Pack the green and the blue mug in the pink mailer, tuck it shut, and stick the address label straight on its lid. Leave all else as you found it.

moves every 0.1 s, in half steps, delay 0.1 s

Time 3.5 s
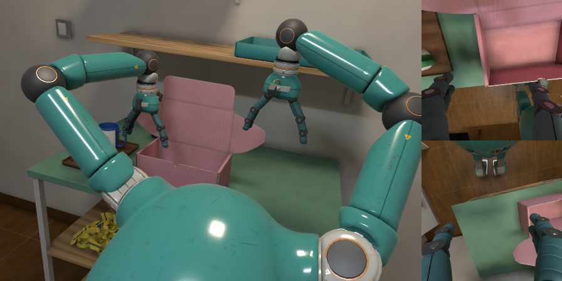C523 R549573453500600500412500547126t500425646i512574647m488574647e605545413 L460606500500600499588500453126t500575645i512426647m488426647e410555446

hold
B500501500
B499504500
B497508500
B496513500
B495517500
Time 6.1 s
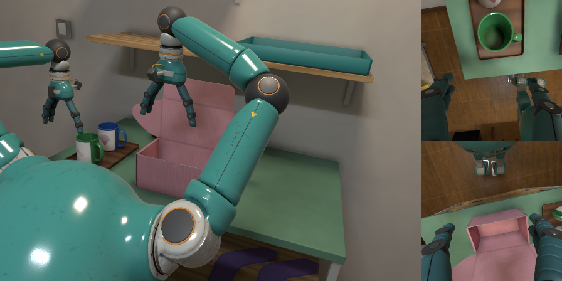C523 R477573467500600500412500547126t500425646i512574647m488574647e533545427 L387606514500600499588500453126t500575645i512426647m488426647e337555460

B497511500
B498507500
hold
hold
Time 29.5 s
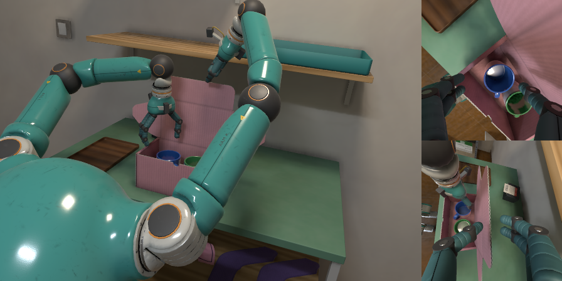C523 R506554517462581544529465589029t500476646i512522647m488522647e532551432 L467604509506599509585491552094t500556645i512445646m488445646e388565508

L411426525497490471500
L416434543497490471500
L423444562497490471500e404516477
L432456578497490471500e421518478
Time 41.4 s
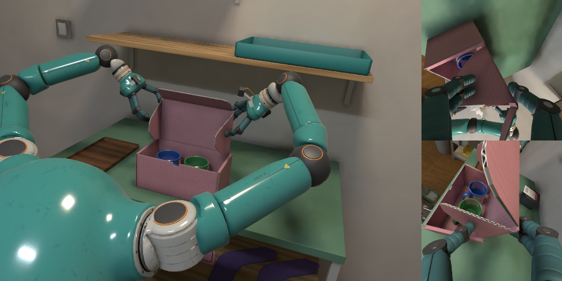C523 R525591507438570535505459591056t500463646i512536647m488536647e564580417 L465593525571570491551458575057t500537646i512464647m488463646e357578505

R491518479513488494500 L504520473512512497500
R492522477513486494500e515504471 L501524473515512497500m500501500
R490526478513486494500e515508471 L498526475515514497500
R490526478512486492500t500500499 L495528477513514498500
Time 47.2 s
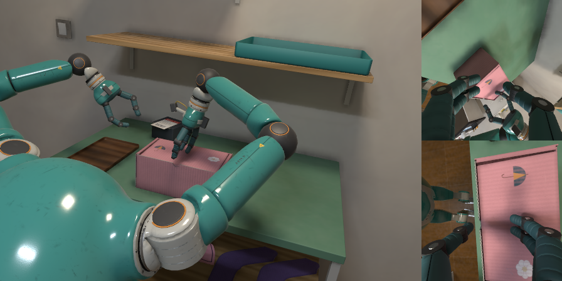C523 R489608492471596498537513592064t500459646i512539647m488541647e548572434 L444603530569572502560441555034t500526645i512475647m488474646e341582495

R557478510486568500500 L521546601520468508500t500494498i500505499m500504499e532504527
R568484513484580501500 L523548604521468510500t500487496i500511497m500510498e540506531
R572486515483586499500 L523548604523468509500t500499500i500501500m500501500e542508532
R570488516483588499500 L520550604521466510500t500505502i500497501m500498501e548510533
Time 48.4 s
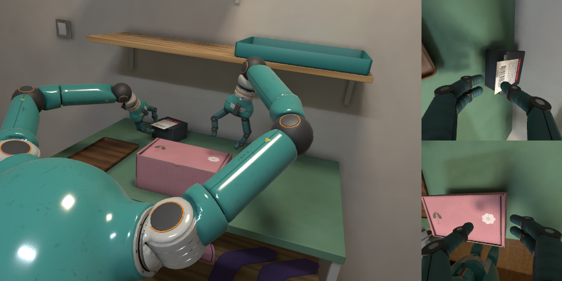C523 R523599500477597510592525471064t500459646i512540647m488540647e552565424 L454627583539571559539429559030t500524645i512478646m488477646e366588511

hold
hold
L504506507t500496500i500504500m500504500
L509510513502500499500t500495500i500505500
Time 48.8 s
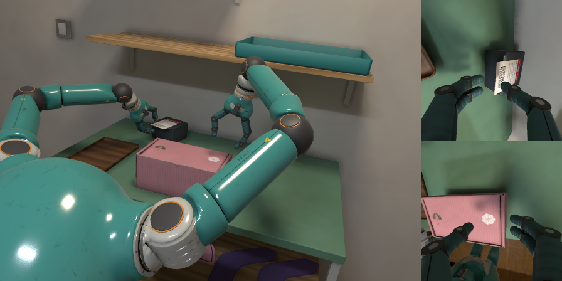C523 R523599500477597510592525471064t500459646i512540647m488540647e552565424 L454627584539570559539429559028t500523645i512478646m488478646e366588511

L515514519t500495500m500504500
L520512523t500495500i500505500m500504500
L518506524t500495500i500505500m500504500
L514502522t500495500i500505500m500504500
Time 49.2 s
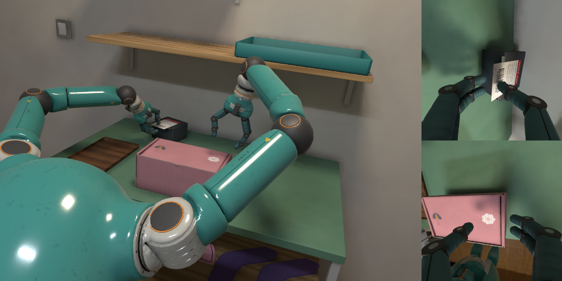C523 R523599500477597510593525471064t500459646i512540647m488540647e552565424 L458630589539570560538429559015t500516645i512485647m488483646e371590513

L510500515t500495500i500505500m500504500
L505498508t500495500i500505500m500504500
L502496503t500495500i500505500m500504500
L502494499t500495500i500505500m500505500
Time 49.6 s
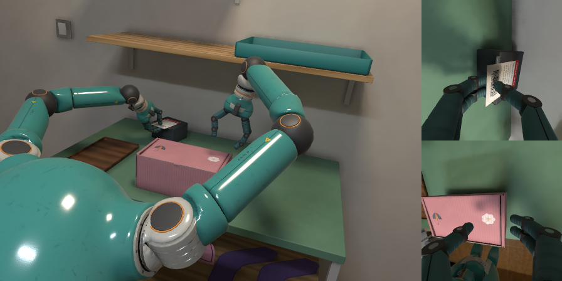C523 R523599500477597510593525471064t500459646i512540647m488540647e552565424 L459629591539570560538429559005t500511646i512490647m488487646e374590514

Lt500495500i500505500m500505500
L500496500t500501500i500501500m500505500
Lt500501499m500505500
Lt500495498i500504498m500502499
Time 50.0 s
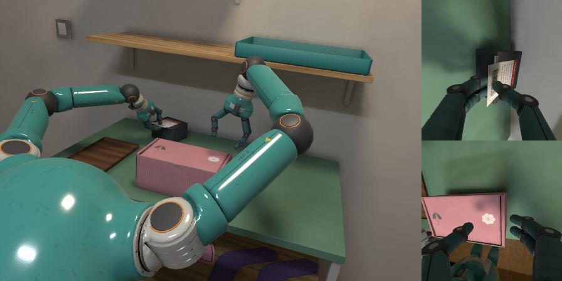C523 R523599500477597510593525471064t500459646i512540647m488540647e552565424 L459628591539570560538428558001t500510646i512492647m488492647e374590514

Lt500488496i500508497m500506497
Lt500483493i500512495m500510495
L500498500t500482491i500514494m500512494
L500492500m500512494
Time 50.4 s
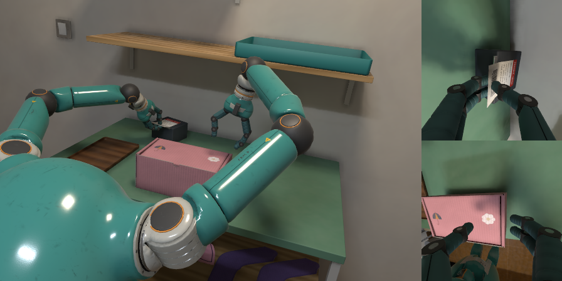C523 R523599500477597510593525471064t500459646i512540647m488540647e552565424 L459628591539570560538428558000t500507645i512494646m488493646e374590514

L501480502
L502462503
L503444505
L503436505
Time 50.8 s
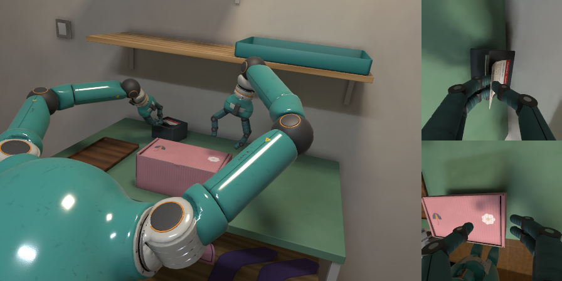C523 R523599500477597510593525471064t500459646i512540647m488540647e552565424 L460621592539570560538429559000t500507645i512495646m488494645e376588514

L504434507497500499500
L509436499
L513442484500498500500
L519448456503496501500e502468492
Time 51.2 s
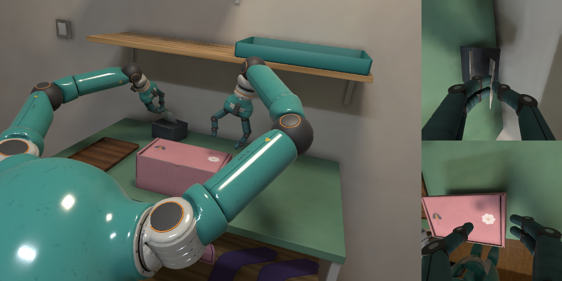C523 R523599500477597510593525471064t500459646i512540647m488540647e552565424 L462605590539570560538429559000t500507645i512495646m488494645e380583513

L526456430502494499500
L528462412502492499500
L531468401500492500500m500510496
L535472396500492500500
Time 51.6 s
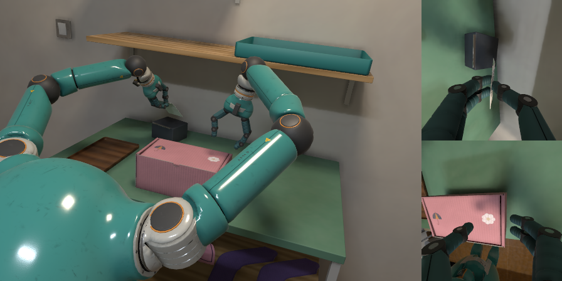C523 R523599500477597510593525471064t500459646i512540647m488540647e552565424 L468598573536569562534428560000t500507645i512495646m488494645e379576511

L536474395500492500500
L535474396500492500500
L535474396502492499500e531464489
L535474393502492499500
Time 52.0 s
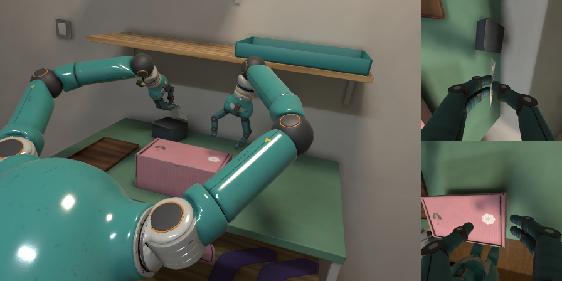C523 R523599500477597510593525471064t500459646i512540647m488540647e552565424 L476592547532568566530427561000t500506645i512495646m488494646e383570510

L535476396500492500500
L535480396500492500500
L535484396500492500500
L535494396500492500500
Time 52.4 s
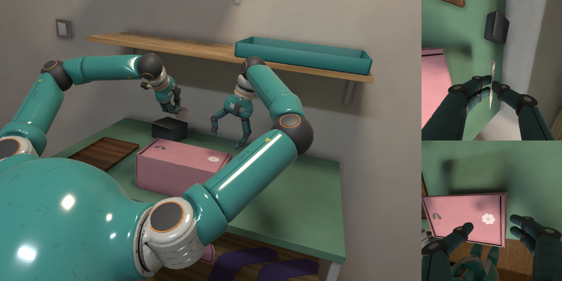C523 R523599500477597510593525471064t500459646i512540647m488540647e552565424 L483588527528567568526426562000t500506645i512495646m488494646e395563507

L535506396500492500500e567470475
L535516400500492500500e570472471
L532520410500492500500
L523518433500494500500
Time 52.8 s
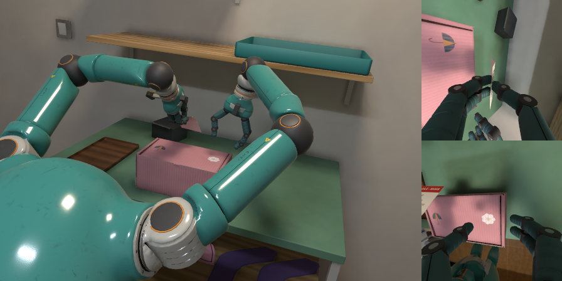C523 R523599500477597510593525471064t500459646i512540647m488540647e552565424 L490590506524567570522426563000t500506645i512495646m488494646e410557501

L515512454
L507506478
hold
L500500500
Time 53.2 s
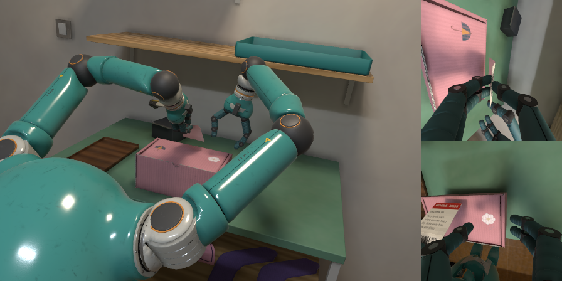C523 R523599500477597510593525471064t500459646i512540647m488540647e552565424 L492592500523567571521426563000t500506645i512495646m488494646e415557499

hold
hold
R484502505 L500508500500498500500
R465502513 L499520498
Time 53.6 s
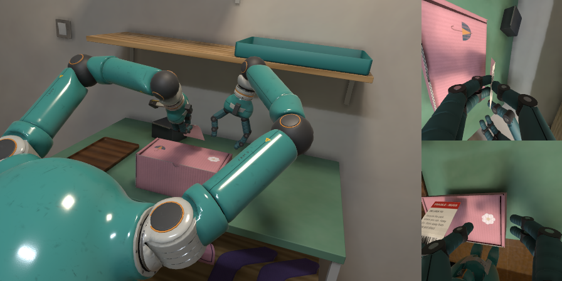C523 R521600501477597510592525471064t500459646i512540647m488540647e552565425 L492593499523567571521426564000t500506645i512495646m488494646e416557499

R445504519 L497534495501496502500
R432504523501500502500e470488527 L496540491
R425506525 L495542484501498502500
R424504526 L494542480501498502500
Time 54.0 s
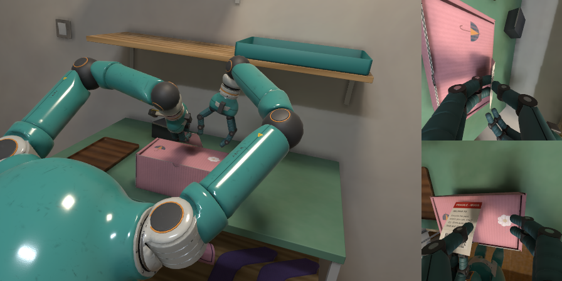C523 R508600505477597510592525471064t500459646i512540647m488540647e546563431 L491601497521567572520425563000t500506645i512495646m488494646e418560500

R424506526 L494540480500498500500
R425506525 L494540480
R429506523 L495538484
R434512519503500501500 L495536489t500483491m500509496e510508501
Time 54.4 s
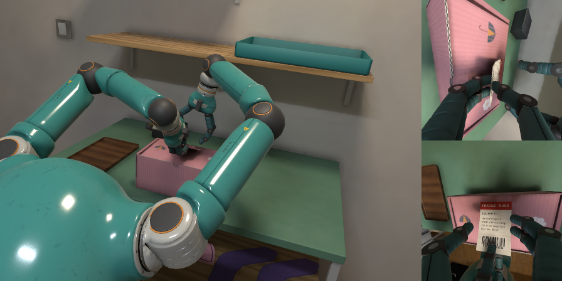C523 R490602510477597510592525471064t500459646i512540647m488540647e537563438 L490610493520566572520425564000t500506645i512495646m488494646e422563500

R451526506 L498528494
R473538491 L501518497
R488540489 L502510499
R496530493e510504493
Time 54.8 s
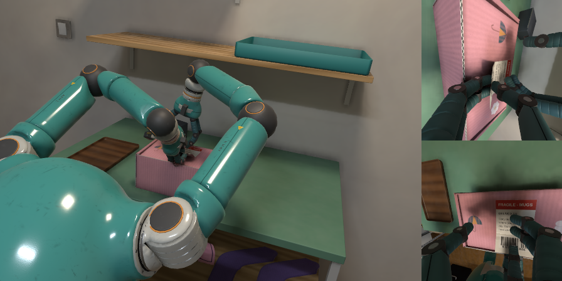C523 R484609510477597511592526472064t500459646i512540647m488540647e536565440 L489614492520567572520425564000t500506645i512495646m488494646e423564500

R501518497
R502510499
hold
Rm500501500
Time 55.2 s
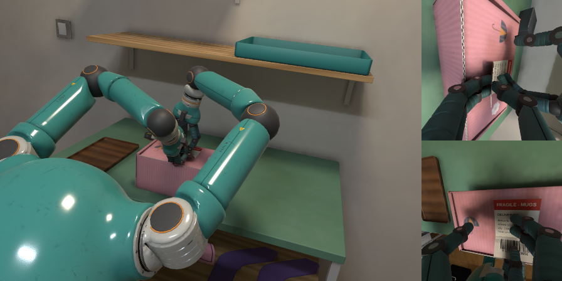C523 R484611509477597511592526471063t500459646i512540647m488539647e537565439 L490614492520567572520425564000t500506645i512494646m488494646e423564500

hold
hold
R498508501
R498512501501500502500
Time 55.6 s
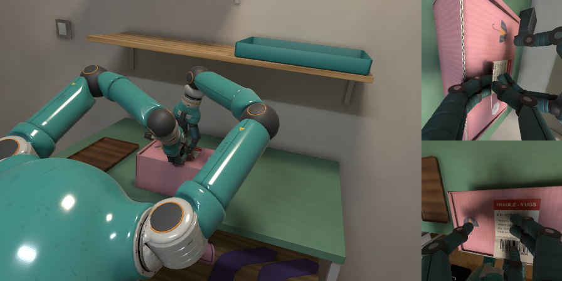C523 R484611509477597511592526471063t500459646i512540647m488540646e537565440 L490614493520567572520425564000t500506645i512494646m488494646e423564500

R498514501
R498518501501500502500
R498518501m500502501
hold
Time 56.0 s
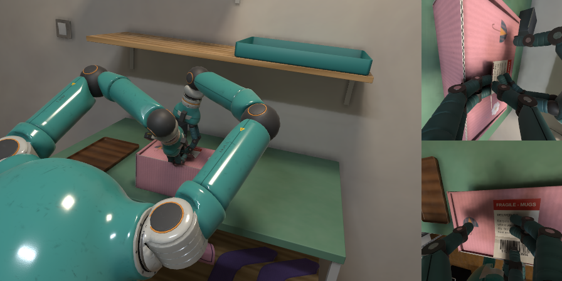C523 R484611509477597512592525471063t500459646i512539646m488539646e537565439 L490614493520567572520425564000t500506645i512494646m488494646e423564501

Ri500502501
Rm500503502
Lt500487493i500510495m500506498
L499494498t500496498i500504498m500502499
R499516503m500504502 L499492498t500501500i500499500m500499500
R501516504i500503501 L498488497t500502500i500498500m500498500
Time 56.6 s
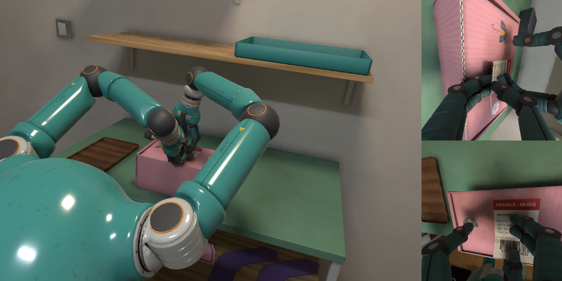C523 R484611509477597512592525471063t500459646i512539646m488539646e537565439 L490613493520567572520425564000t500507645i512493647m488492646e422564501

L498488497501502502500t500504500i500497500m500498500
R500516507 L499490496t500505500i500497499m500497499
R501516509m500505502 L498494494t500508500i500494498m500493499
L498496494t500507500i500494497m500493498
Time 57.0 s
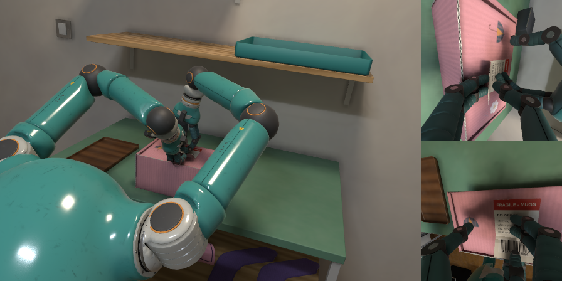C523 R484611510477597511592525471063t500459646i512540647m488540646e536565440 L489612492521566572521425563009t500512645i512486648m488486647e422563500

R504516509 L498496494m500494499
L497496492
R503518508i500503500
R503518508 L496498491i500501498
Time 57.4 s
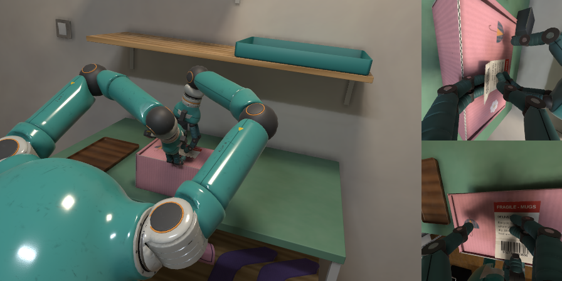C523 R484611510477597511592525471063t500459646i512540647m488539647e536565440 L489612492521566572520425563019t500517645i512481647m488481646e422563500

R504518509m500506501 Li500502498
R504516509 L497498492i500503498m500500501
R504516509 L497498492i500503499
R504516509m500507501 L497498492m500501500
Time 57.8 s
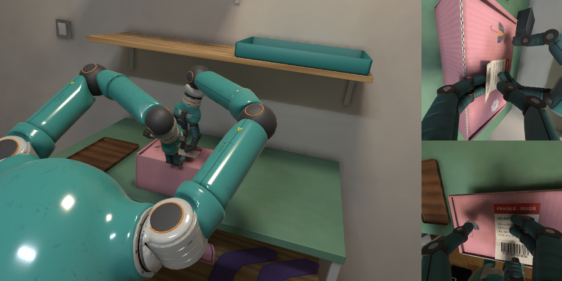C523 R485611511477597511592525471063t500459646i512540646m488539647e535566441 L489611490521566572521425563018t500517645i512483645m488480647e423563500

R504516509 Li500501501m500503500
R504516509m500507501 L500502500m500503500
R504516509 Li500500501
R504516509m500507501 L500502500
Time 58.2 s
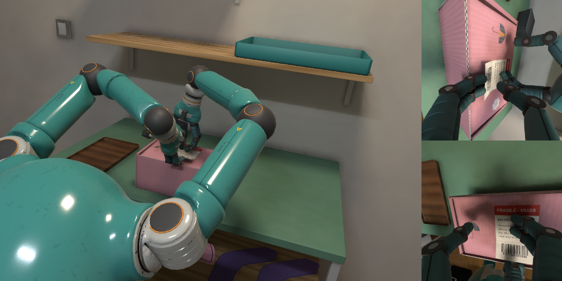C523 R485611512477597511592525471064t500459646i512541646m488539647e535566441 L488611489521566572521425563017t500517645i512484646m488483647e423563499

R504516509m500507501 L499500498
R505516511499500503500
Ri500501501m500507501 L500502500
R504516509 L500502500
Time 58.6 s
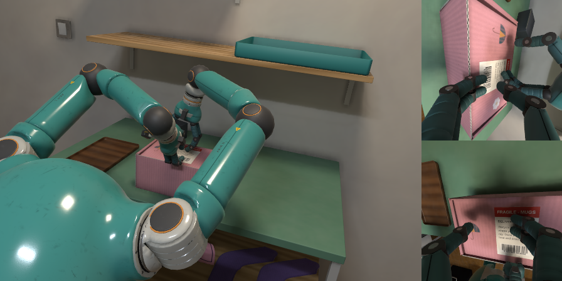C523 R485611513477597511592525470064t500459646i512540646m488540647e534566442 L488611489521566572521425563016t500517645i512484646m488484647e423562499

R504516509 L499502498
R504516509
R505518508 L500500500
hold
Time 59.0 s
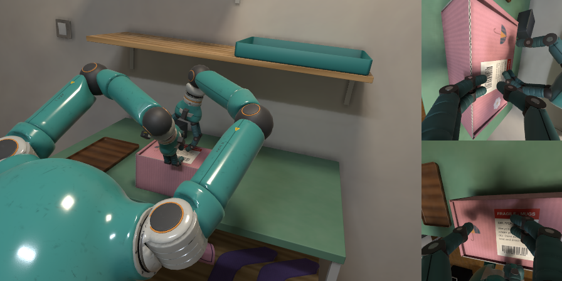C523 R485611514477597511592525470064t500459646i512539647m488541647e534566442 L488611488521566572521425563016t500517645i512484646m488484647e423562499

hold
Ri500503500m500506501
hold
hold
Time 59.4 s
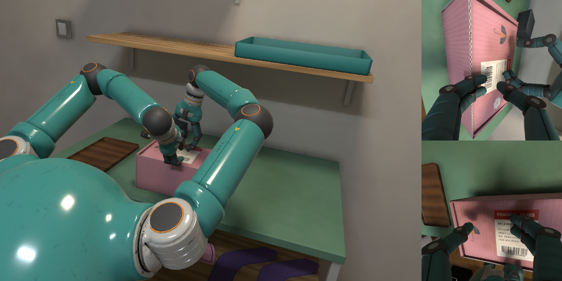C523 R486611514477597511592525470064t500459646i512539647m488540646e534566442 L488611488521566572521425563016t500517645i512484646m488484647e423562499

hold
Ri500504500 L502502503
L501504504
hold
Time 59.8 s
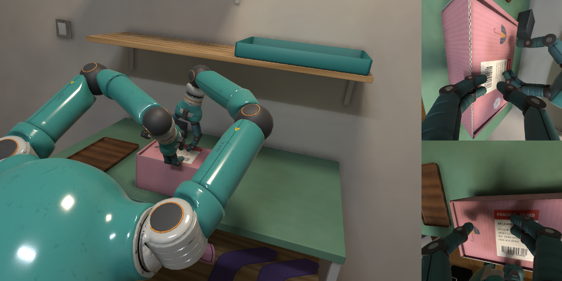C523 R486611514477597511592525470064t500459646i512540646m488540646e534566442 L488611488520566572521425563016t500517645i512484646m488484647e423562499

Rm500505501
hold
hold
Ri500504501 L500488500t500509500i500491500m500492500
R502516503 L496474501500498500500t500517500i500483500m500483500
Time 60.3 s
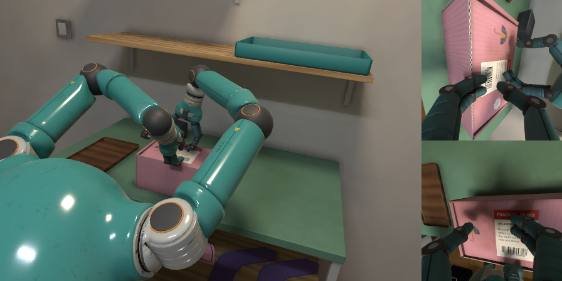C523 R486611514477597511592525470064t500459646i512540646m488540646e534566442 L488610488521566572521425563025t500521645i512480646m488480647e423562499

R498516497 L478464507t500520500i500480500m500480500
R496518486501498502500 L455460520
R490518473501498502500 L432460530i500492500e418480518
R485518462501500502500 L416464540t500503500e397486522
